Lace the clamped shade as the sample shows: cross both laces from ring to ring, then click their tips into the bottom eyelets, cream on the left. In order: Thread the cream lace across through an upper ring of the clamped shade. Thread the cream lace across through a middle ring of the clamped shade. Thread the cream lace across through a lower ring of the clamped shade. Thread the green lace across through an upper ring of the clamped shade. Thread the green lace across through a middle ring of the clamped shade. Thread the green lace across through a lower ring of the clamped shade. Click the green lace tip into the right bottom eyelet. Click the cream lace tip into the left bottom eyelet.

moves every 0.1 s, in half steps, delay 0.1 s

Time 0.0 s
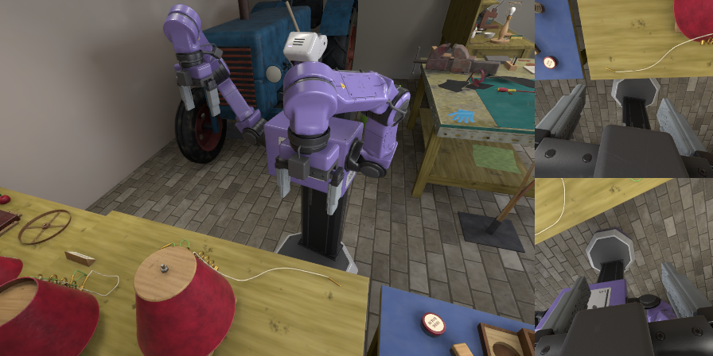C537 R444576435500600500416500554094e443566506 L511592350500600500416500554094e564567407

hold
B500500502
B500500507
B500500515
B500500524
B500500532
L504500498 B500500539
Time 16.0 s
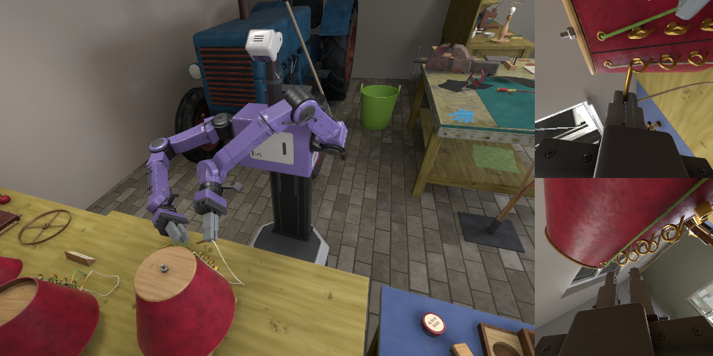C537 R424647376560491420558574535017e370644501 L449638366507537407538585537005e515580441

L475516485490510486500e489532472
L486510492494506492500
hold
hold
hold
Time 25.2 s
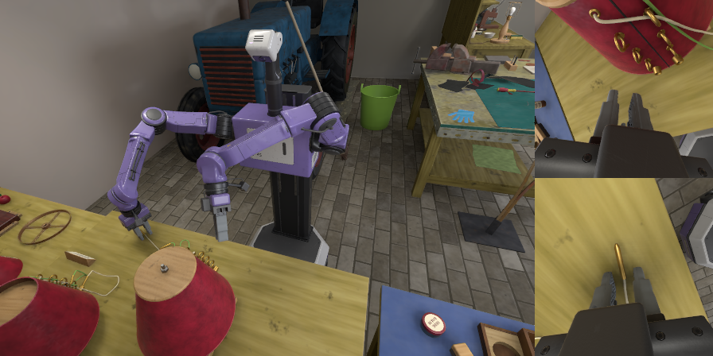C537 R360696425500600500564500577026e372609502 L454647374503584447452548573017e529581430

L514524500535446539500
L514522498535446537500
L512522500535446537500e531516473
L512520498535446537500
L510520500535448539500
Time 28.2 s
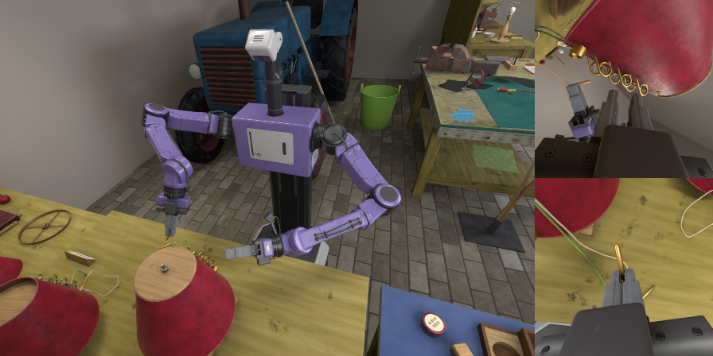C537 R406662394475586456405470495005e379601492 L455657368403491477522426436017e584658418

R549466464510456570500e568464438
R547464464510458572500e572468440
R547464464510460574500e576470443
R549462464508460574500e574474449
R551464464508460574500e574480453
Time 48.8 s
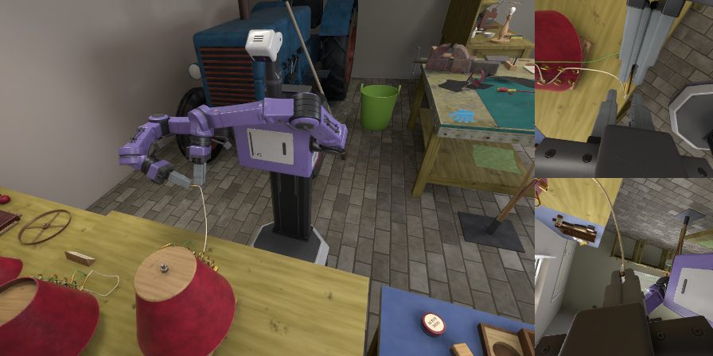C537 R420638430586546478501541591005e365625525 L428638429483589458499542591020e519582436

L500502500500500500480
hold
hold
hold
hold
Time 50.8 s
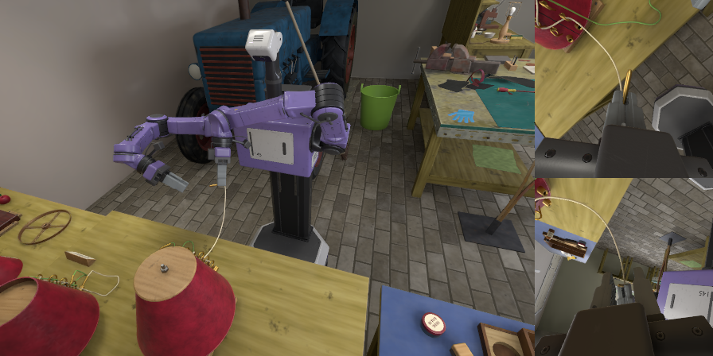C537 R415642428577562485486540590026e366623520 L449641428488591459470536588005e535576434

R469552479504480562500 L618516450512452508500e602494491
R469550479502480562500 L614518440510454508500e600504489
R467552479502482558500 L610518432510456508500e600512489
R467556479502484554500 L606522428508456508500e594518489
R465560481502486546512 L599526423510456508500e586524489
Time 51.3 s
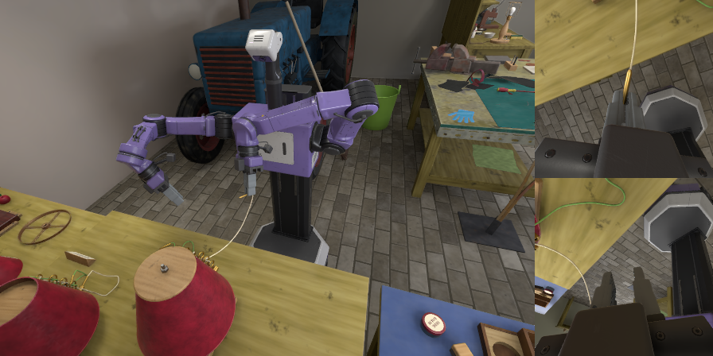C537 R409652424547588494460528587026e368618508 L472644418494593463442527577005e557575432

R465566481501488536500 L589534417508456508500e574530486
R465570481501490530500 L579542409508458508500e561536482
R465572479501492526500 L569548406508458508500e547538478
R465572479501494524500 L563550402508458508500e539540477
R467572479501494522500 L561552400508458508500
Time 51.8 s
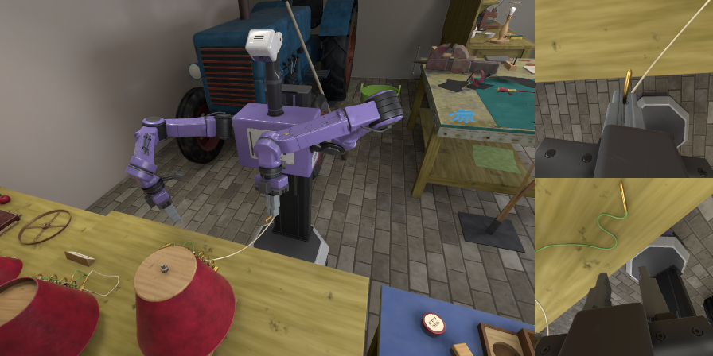C537 R401667419521598499446513583038e370618501 L491651400499595469419517556005e573581428

R467572481501494522500 L555558402508458508500
R467570481501492522500 L543566409508458510500
R469562483501494520500 L527576415506458510500
R476552487501494518500 L509588424506458510500e475540461
R484534491 L498596428506458508500e460544455
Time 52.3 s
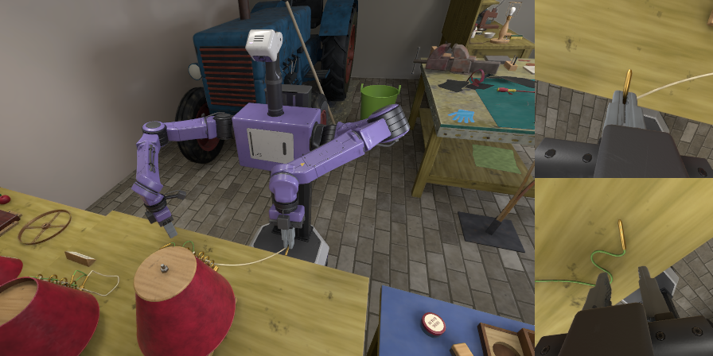C537 R393683415504600500440502580038e371622496 L502667378502597477404508525005e576589423

R490518494498498506500 L490600432508458510500
L486598438508462510500
R500500500 L486590444506466510500
L489576456504474506500
L493558466500484504500e473536479
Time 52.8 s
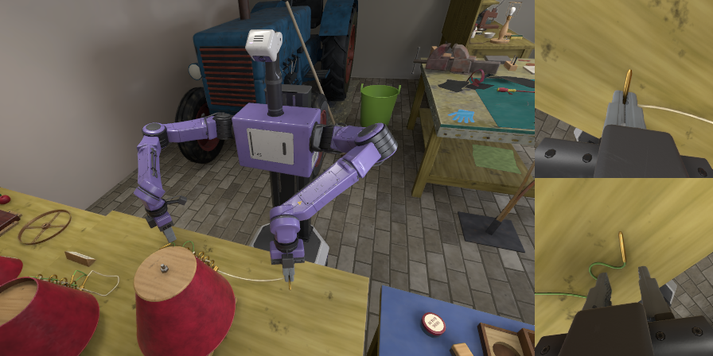C537 R392687413500600500439500579038e371623495 L500686365502599483400502499005e566599414

L495542476500492502500
L497528484
L498518490
hold
L500504500500500500521
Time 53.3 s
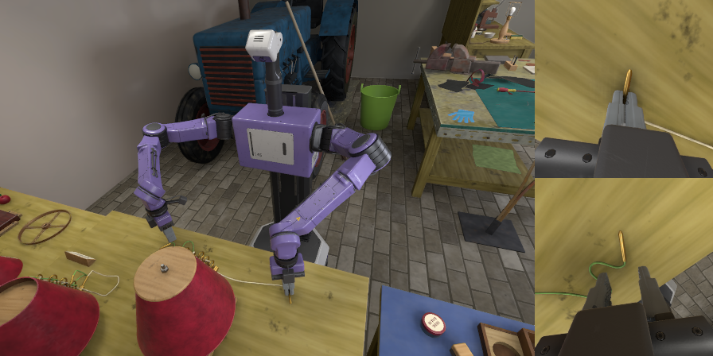C537 R392687414500600500439500579038e371623495 L499695360501599484400500491005e562605410

hold
hold
hold
hold
hold
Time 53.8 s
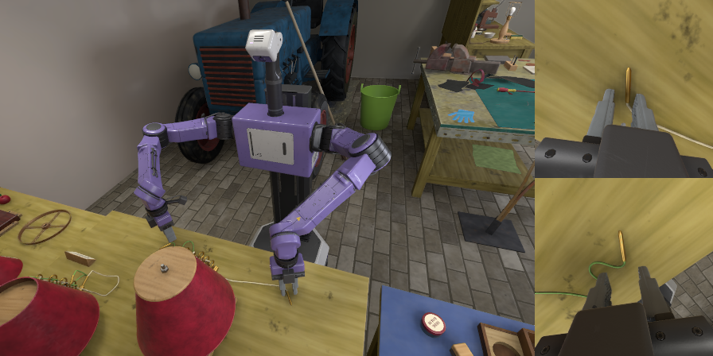C537 R392687414500600500439500579038e371623495 L500695360501599484400500491026e562605410

hold
hold
R500502500502500500484 L500502500
R498510498506504494500 L500492500
R494520496510508488500 L500478500
R492532496511510484500 L496462500500500502500
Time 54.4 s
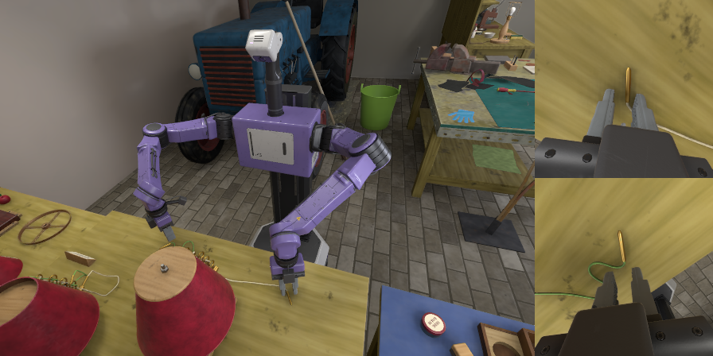C537 R392687414502600502440500580022e372623494 L500695360501599484400500491026e562605410

R492538498511510484500e505526482 L492450500500498506491
R496536498508508488500 L484446503505494516500
R500530500 L474450505507492526500e534500505
R500522500 L462456507511488540500
R500514500500500500500 L452462510514486550500
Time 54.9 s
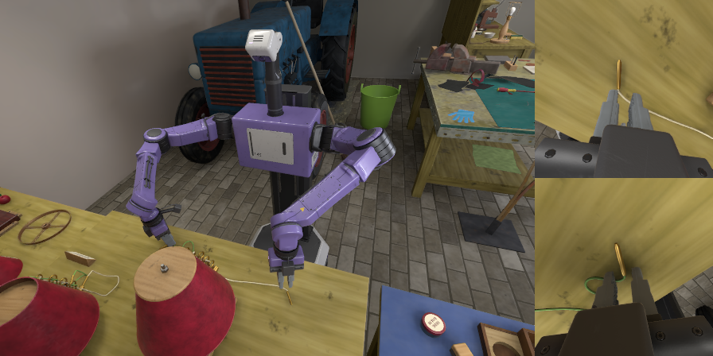C537 R390695413511599508445500583022e373627491 L496684360492599486401490487017e565602412

R500510500 L446462510516484556500
R500504500500500500478 L442462510516484556500
L444462510516484556500
L444462508516482557500e546542502
L444458508516482557500e544546503
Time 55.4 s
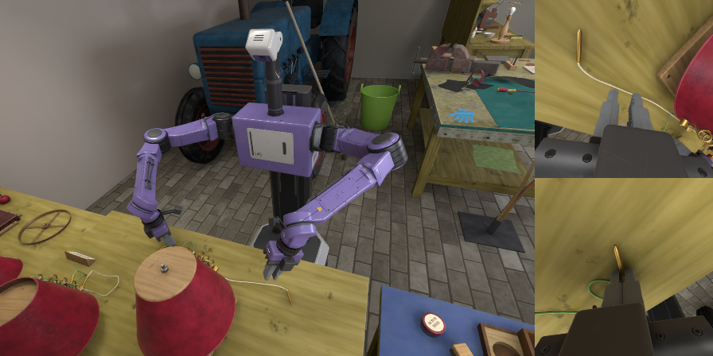C537 R391696413512599507445500584005e373628491 L485676362454589494415455473017e575607413

L444458508516482557500
L446456508514484558500
L446456506514484558500
L448454506514482558500
R500500500 L448454506516482557500
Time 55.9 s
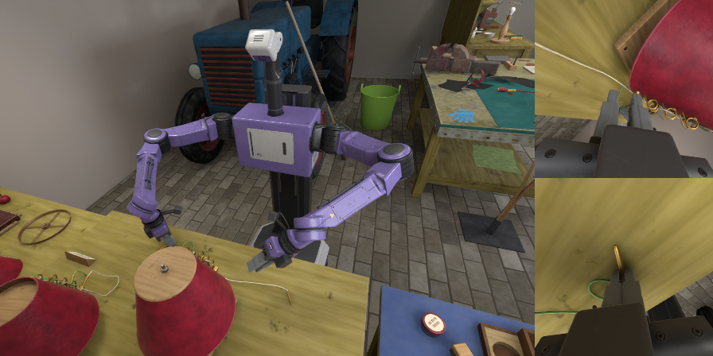C537 R391696413512599507445500584005e373628491 L473667364422562494445428457017e583616413

R502488498498496502500 L450454506516482557500
R504474496496490506500 L452454506516484559500
R512448488490476512500 L452452506516484559500
R521428477485464519500 L454452504514484558500
R537412463477448525500e508468492 L456452503514484556500
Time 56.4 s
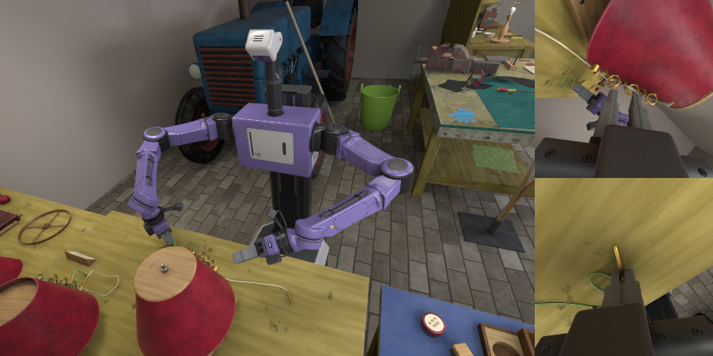C537 R392691412507600505438500579005e373626491 L462656365404525488486419443017e587629413

R550408450471438531500e511476484 L460456503514484554500
R560410440467430533500 L468462503512486548500
R568414436467426533500 L476470501509488538500
R572416432467426533500 L486482500505492524500
R574420433467426533500e521486469
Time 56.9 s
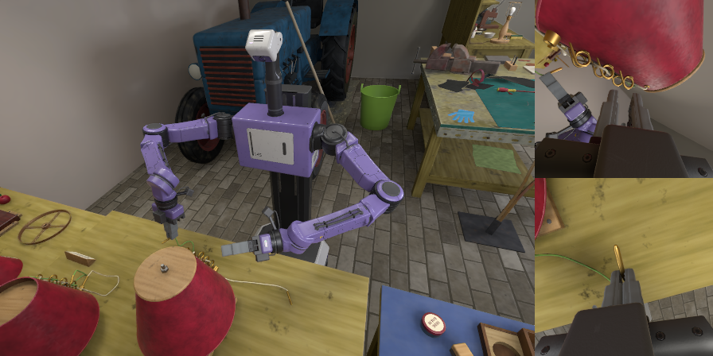C537 R402673402489598484411497546005e375620488 L455649365402495479517424437017e583652415

R570424438473430537500
R562432444481434543500
R550440454492444552500
R539450463502452562500e550470448
R529454469508460568500e558468446
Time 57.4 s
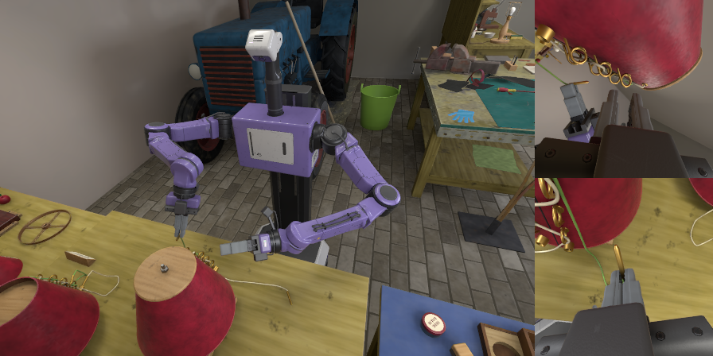C537 R416657389476588459404473498005e381615480 L454648365403490477522426436017e582656416

R525458473512464572500e562468448
R523458473512466574500e564468452
R525458473513466576500e565470458
R525456473513466576500e561478462
R527454473512466574500e557482468
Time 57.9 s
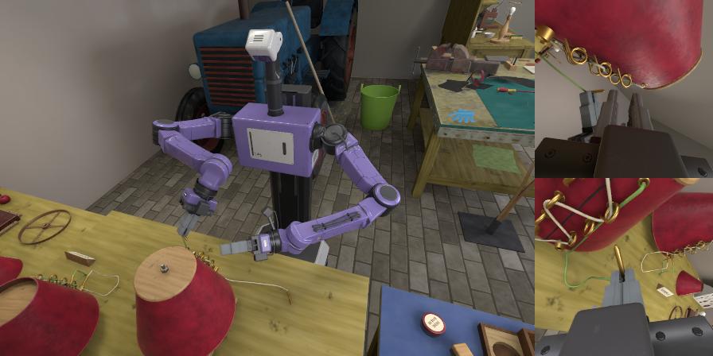C537 R422648382446570454436430469005e395608469 L454648365403490477522426436017e582656416

R527454471512466574500e551486472 L500498500
R529458469512466572500e545490476
R527468467512470566500e539496479
R523480465510474558500e533504481
R517496461508480546500e529512481
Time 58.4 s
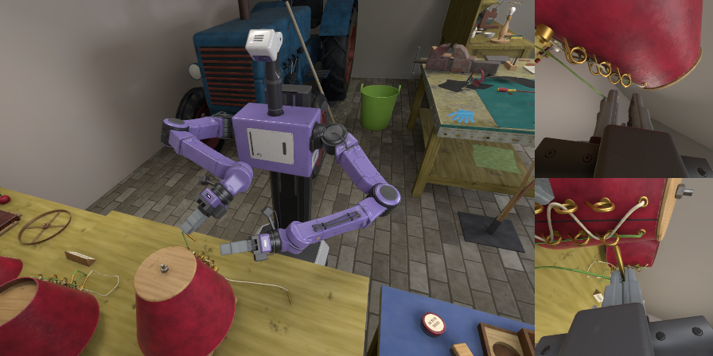C537 R428638375428537442495413451005e406605463 L454648365403490477522426436017e582656416

R513508462507482536500
R509514464505488524500
R507514472503490518500
R503508482
hold
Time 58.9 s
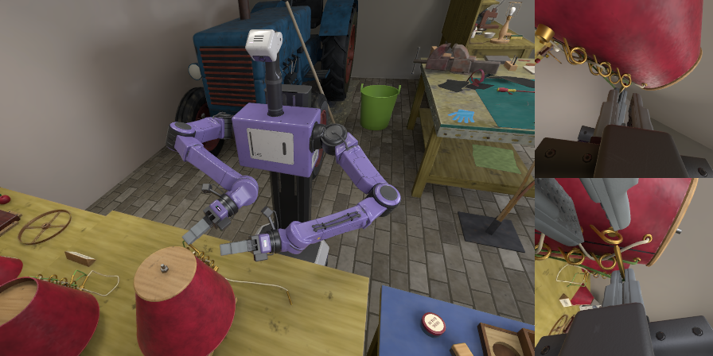C537 R431640367427523435521417448005e412608459 L454648365403490477522426436017e582656416

hold
R500500502
hold
hold
R502504496502496498500 L496500498
R506506492504490496500 L490502496
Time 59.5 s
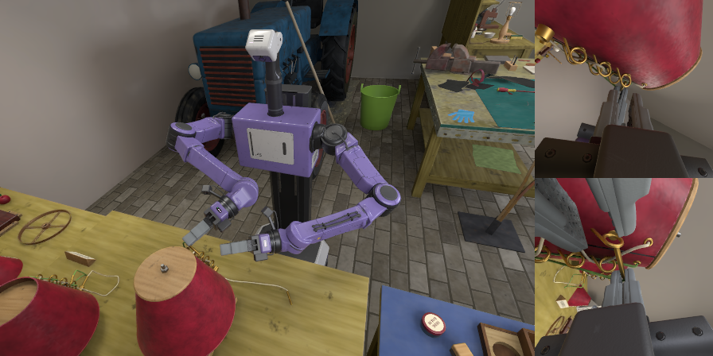C537 R431640367428522435522417448005e412608459 L454648365403490477522426436017e582656416

R510510488506486494500 L484502493
R514514486506484492500 L480502491
R518514485506484492500 L478502489
R520516485506484492500e490510500 L476502489
R518512487508482490500e482508505 L476500491
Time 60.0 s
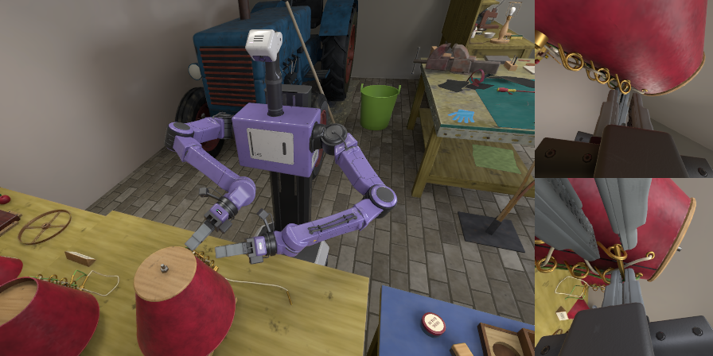C537 R434643364436528429523418447005e410608460 L450648363403490477522426436017e579656414

R514512488510476488500e470504513 L476498491502500500500
R508508490510470486500e457502521 L478496495
R504506492511466484500 L480494497
R502504494511468484500 L482494501
R500502496510474486500 L486496500
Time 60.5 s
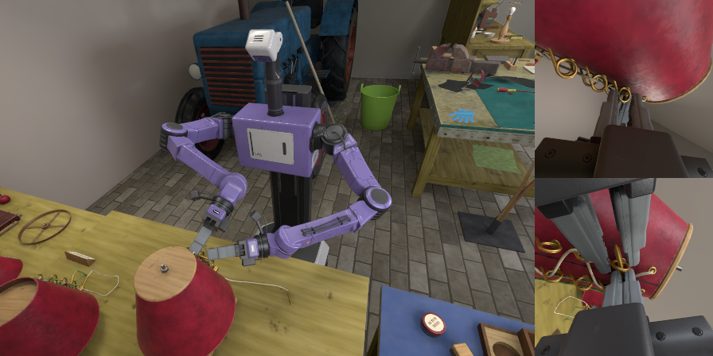C537 R436645361454539420525420446005e404609463 L445648362403491478522427436017e574656412

R500500496506484492500
hold
hold
hold
L500500500500500500483
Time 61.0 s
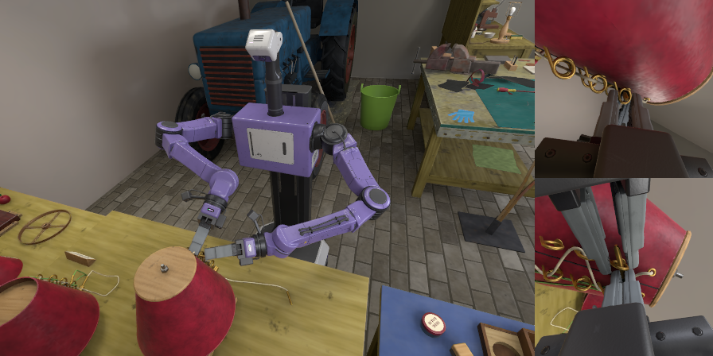C537 R436645361464544418527420446005e398609466 L444647362403491477522427436017e572656412

hold
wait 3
R500500498
hold
hold
R500500498498500500510
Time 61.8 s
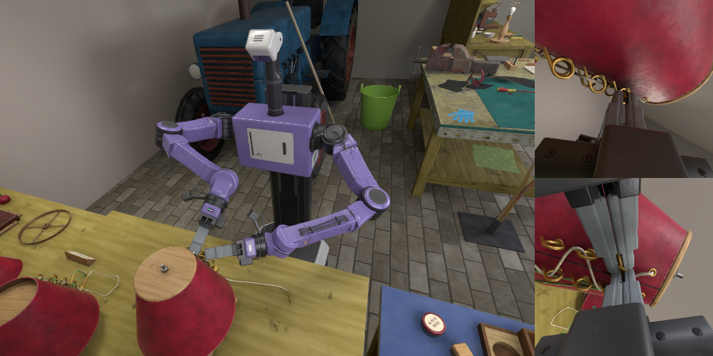C537 R436645361464544418527421445005e398609466 L444647362403490477523427436005e572656412

R500500498498500500507
hold
L500498498
R500500500 L504500498
R500500502 L512504498
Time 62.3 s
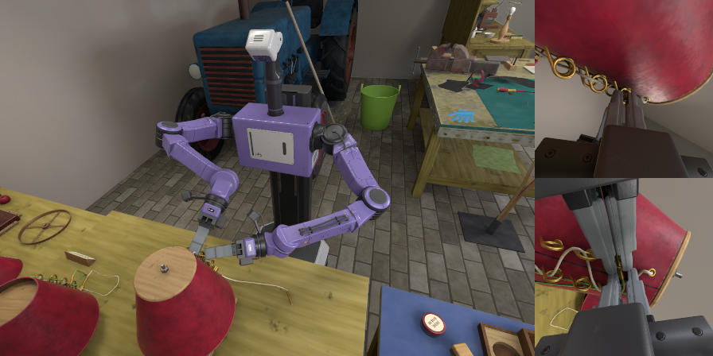C537 R436645361464543418527420446012e398609466 L444647362403491477522427436005e572655412

L524510495
R502498504502500500500 L538516495502502498500
L554522494508504494500
L570528496516506489500
L586532495523508483500
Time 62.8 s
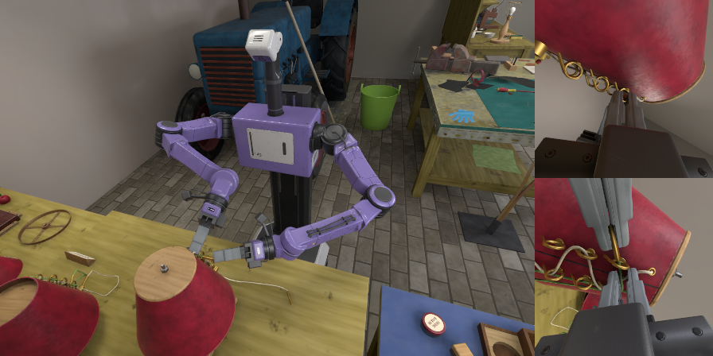C537 R436645361464544418527420446012e398609466 L450650361403492478521427435005e577655413

L600538497531510477500e575428518
L608540498535512473500e573420522
L614542498539512471500e565428526
L616542498539514471500e553440526
L616542498539514471500e547452528
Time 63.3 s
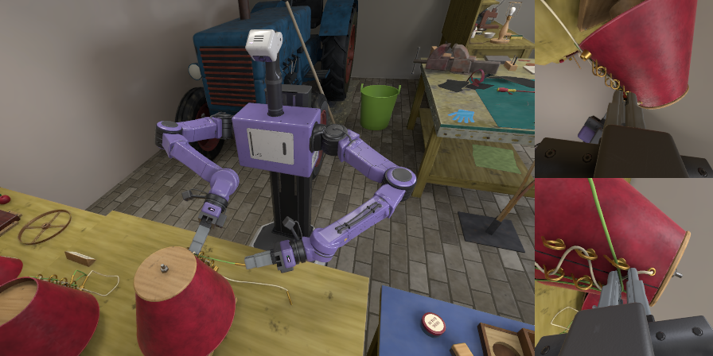C537 R436645362464544418527421445012e398609466 L471657360402511485505442419005e592641417

L616542500535514471500e539466527
L612544500531512475500e531480523
L608544498527510477500e527492523
L604546497523508481500
L602548497521508483500
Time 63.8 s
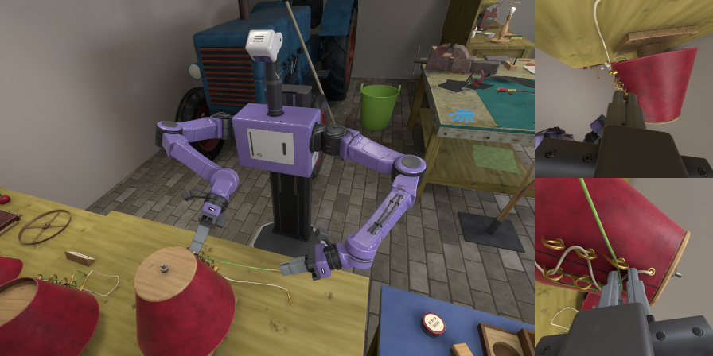C537 R436645362464544418527421445012e398609466 L498667360406533501487467407005e601634423

L600550497520506485500
L602550497520506485500
L600548497518506485500
R502498506 L600546499518508485500
R504494514 L600546499518506487500
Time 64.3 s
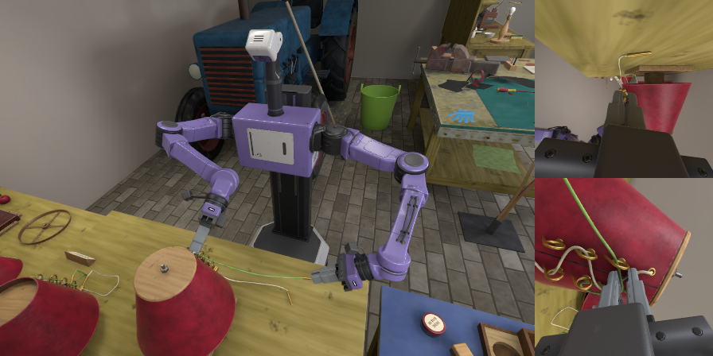C537 R436645362464544418527421445012e398609466 L520678360410543510480482404005e605634427

R507486526 L598548499518506487500
R509476540 L592548497518506487500
R510466550500500500505e481482523 L576546499516506487500
R506462558 L554542500512504490500
R502464556 L530536501508504494500
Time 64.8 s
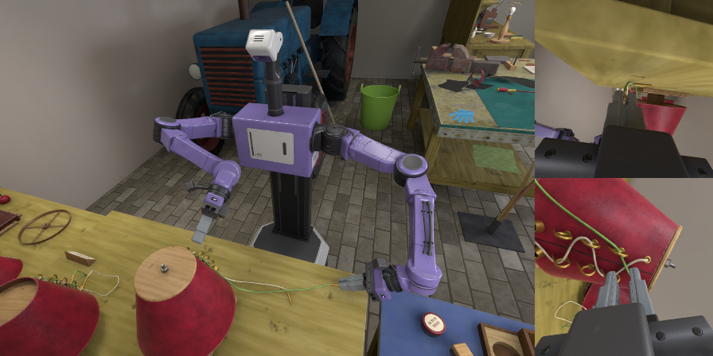C537 R438640369464544418527420446017e396606469 L540688359415548520475497403005e604635426

R500466550 L506530502504502496500
R499476536 L496520500
hold
L496504500500500500521
hold
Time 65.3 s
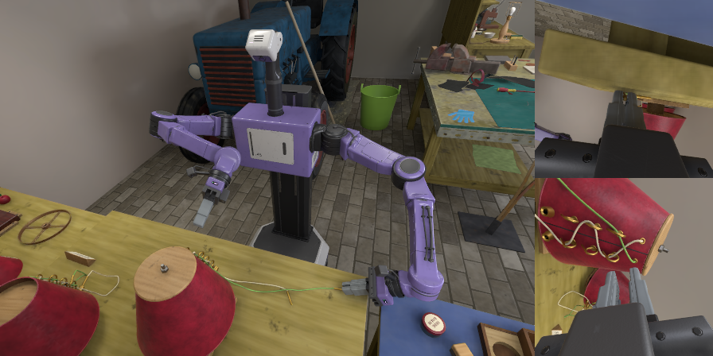C537 R438635377464544418527420446017e393602474 L541693359416550522474500403006e602637424

R500500500
hold
hold
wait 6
R496504502500510490500 L496496500495500484500
R490508504499520480500 L492494502493500468500
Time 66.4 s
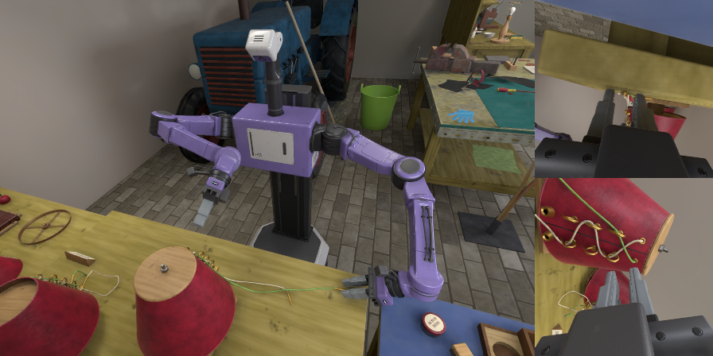C537 R438635377464544418527421445017e393602474 L541693359416550523474500403026e602637424

R484514507501534468500e514502488 L486494502486498446500e517474515
R480520509503544460500e516502485 L482498505484498433500e512474512
R480524511502550452500e517502483 L478504505479498423500
R480524511502552450500e518496487 L478508503477498417500
R480526511502554448500e514498490 L478512503477498417500
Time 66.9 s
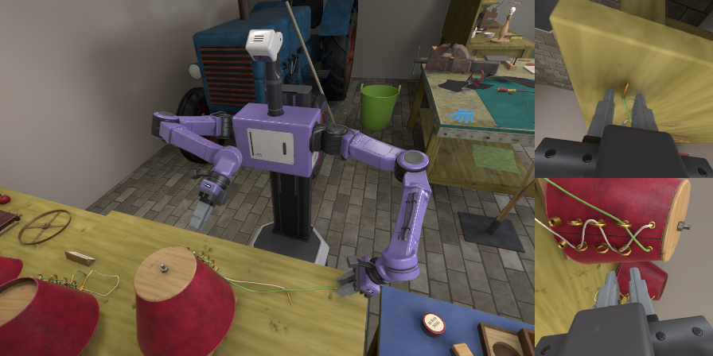C537 R435639379455556430488419443017e395602472 L538693360446583515475501403026e604632426

R480526511502554450500e512498492 L480510503477498419500
R480526511502554450500e508500494 L484510503482498433500
R482524511502554450500e506500496 L490510500484498446500
R484524511502554448500e502502498 L494512500491498466500
R486524510502554448500e498504500 L498512500493500480500
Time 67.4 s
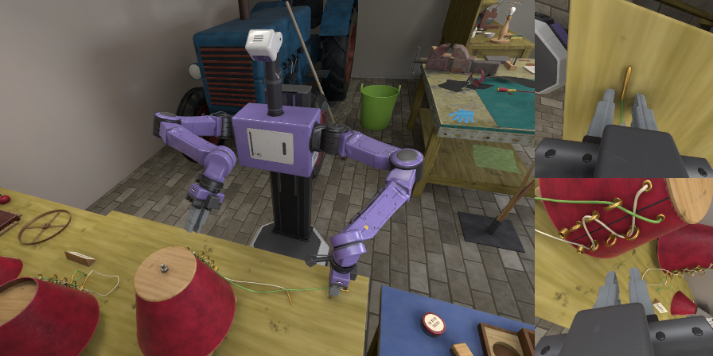C537 R431644381455573448443432454017e398602470 L534695361491600502477500403026e596625419

R486524510502554448500e494506502 L500508500498500492500
R488524510502554448500e490508502 L500506502500500498474
R488524508502554450500e488510504
R488524508502552450500
R488524506504552450500
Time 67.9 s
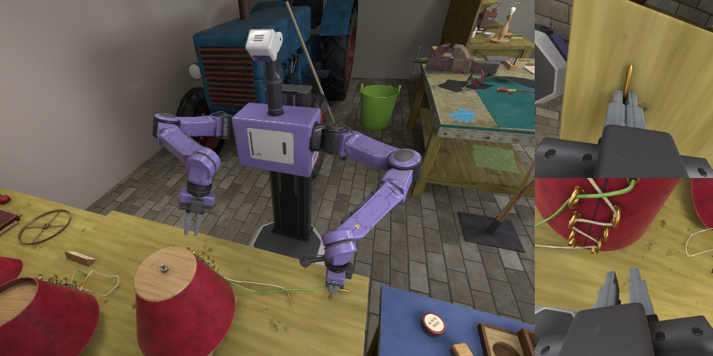C537 R428649383471590466407466489017e396603470 L534696361500600500477500403005e593625418

R488522506502554448500
R490520504502554448500
R490520504502554448500e469524517
R492520502502550448500
R494520502502548446500 L500504500
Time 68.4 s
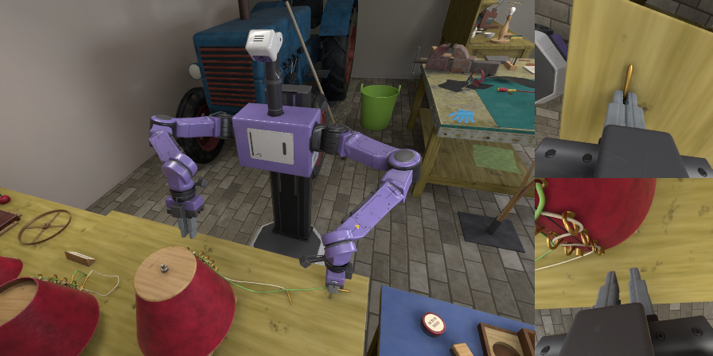C537 R426654385496597475404504528017e392606473 L534696361500600500477500403005e593625418

R496516498500542442500 L498494500500506500500
R500514498496536438500 L494482500500514500500
R504510496492530434500e449554538 L482462503500530500500
R508506496490524432500e449562544 L470446505498548500500
R508504494490522430500e455566542 L456438507496566496500
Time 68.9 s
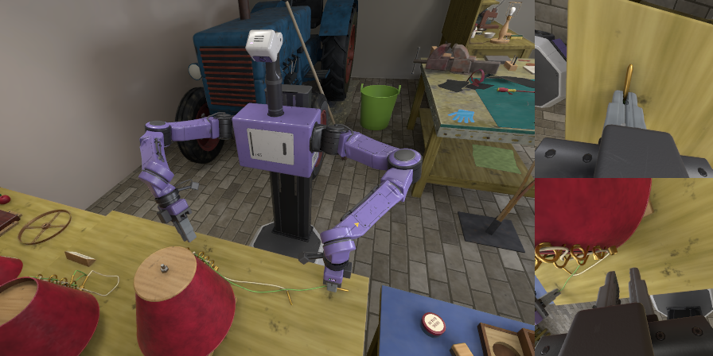C537 R426657384528592471424539552017e383613479 L533694361500600500470500405005e593624418

R508502492488520428500e459566545 L446440508492578494500
R508502492488520428500e465570541 L434446508488586490500
R506500492488520428500e469572543 L428452508484588489500
R504498492488522428500e475574545 L422458509480586487500
R502498492488522430500e481576543 L420460509476584487500
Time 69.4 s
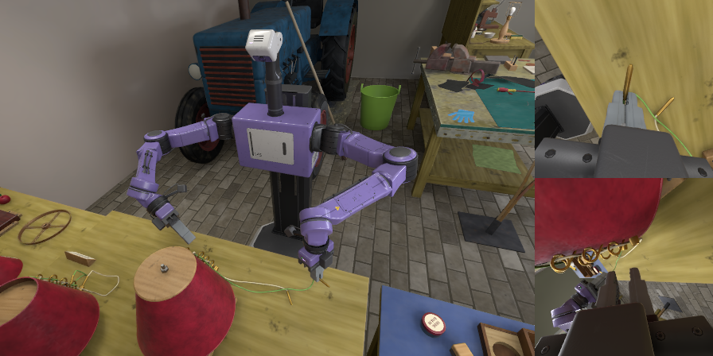C537 R427658382567560455469577556017e374628488 L519681363504599490419497442005e588620415

R500498492488524432500 L418462509474586487500
R498498492488526434500 L416462509474586487500
R498498492488528438500 L414462509474586487500
R496498490488532442500 L412462509474586487500e468498487
R494500490488534448500 L414462509474586487500e470506487
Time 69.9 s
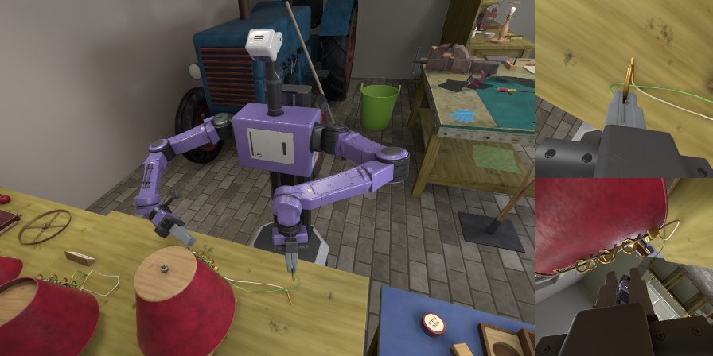C537 R427657381576522439516585551017e371644497 L503673364501596471400500496005e580617412

R494500490490534452500 L414462511474584487500e468508487
R494500494493530460500 L416462511473582481500
R494500496493524468500 L420462511473576475500
R496500498495514480500 L424464509471568463500
L430466506468558455500e422478489
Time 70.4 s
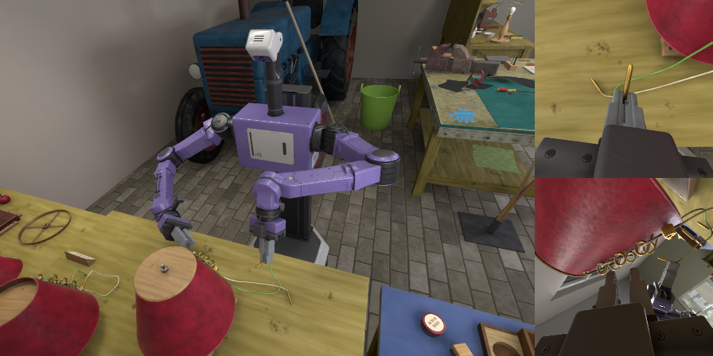C537 R425657379561493421555575536017e373658504 L483664367490588454421521558005e572617409

L436466504464550445500e408476491
L440466506462544441500
R500500500 L442464504460542437500
L442464506460542437500
L440464506460542437500e408478515
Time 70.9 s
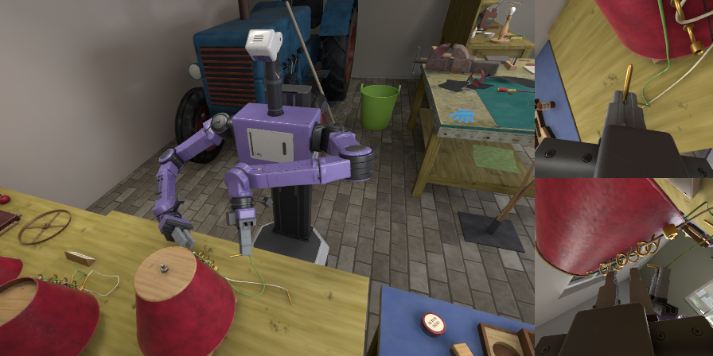C537 R425657379560491421558574535017e374661505 L469657368504574433465564569005e552611408

L438462504460542437500e415486517
L438464504460540437500e423494517
L436464504460540439500e431496518
L438472502464536445500e441502516
L442482498468532451500
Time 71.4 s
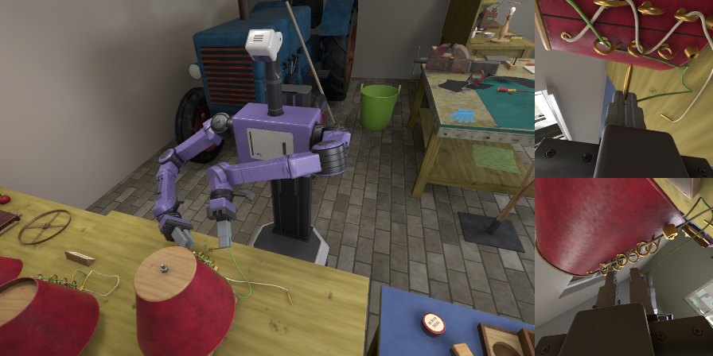C537 R425657379560491421558574535017e374661504 L455649369509547412520585548005e534607411

L450498490475526461500
L455510485481522471500
L465516483487516480500
L473516485492512486500
L486510490494506492500
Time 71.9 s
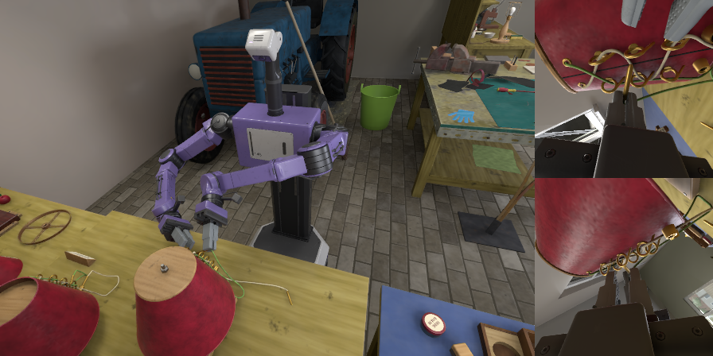C537 R425657379560491421558574535017e374661504 L445649366504531405549583529005e524609414

L494506496
hold
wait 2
R502500496 L496502500502504500500
R504500490 L490504498504508500500
R507500484 L484508499506508500500e504510496
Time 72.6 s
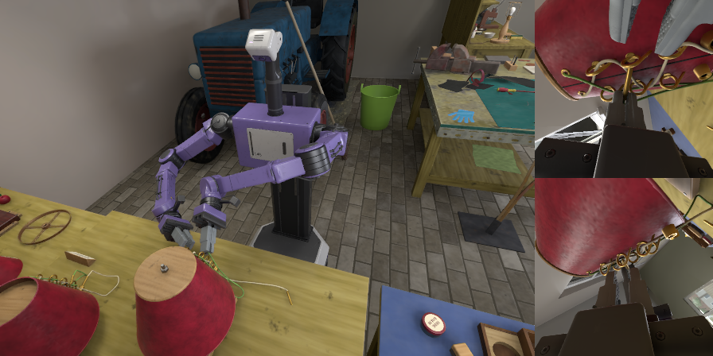C537 R425657379560491421558574535017e374661504 L444650365503529404551582526005e523611414

R509502480 L482510501506508502500
R511502478 L480514503
R511502476 L478512505502506502500
R513500478 L480512503504508502500
R511498480 L482510501508514502500
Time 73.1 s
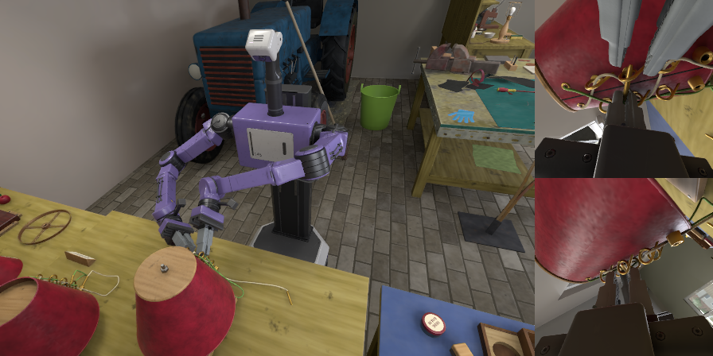C537 R427658374560491421558574535017e376661500 L440653365497532405552581526005e522612414

R513496482 L486510496514522504500
R513494484 L490506496518530503500
R514494488 L494504496518530503500e553498480
R512496492 L496502498514526504500
L498500498
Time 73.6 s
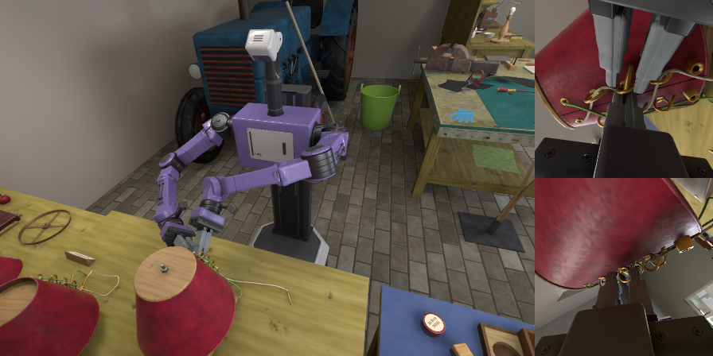C537 R430657370560491421558574535017e378661496 L437655365482541411555580525005e528612412

L498500498504506502500
hold
L500500500
hold
R500498500500500500483
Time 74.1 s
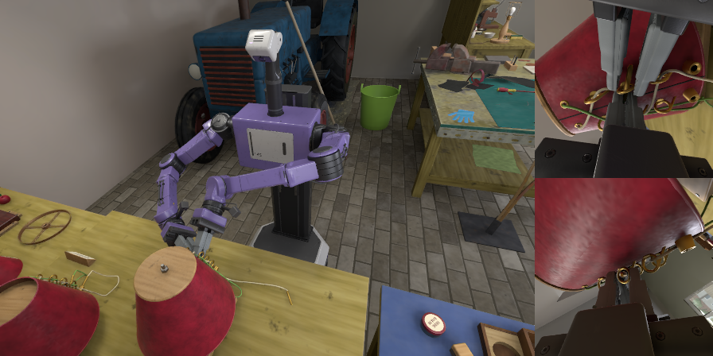C537 R430657370560491421558574535017e378661495 L436655365475544414555580525005e532612410

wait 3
R500500500
hold
hold
L502500500500500500510
L502500500500500500507
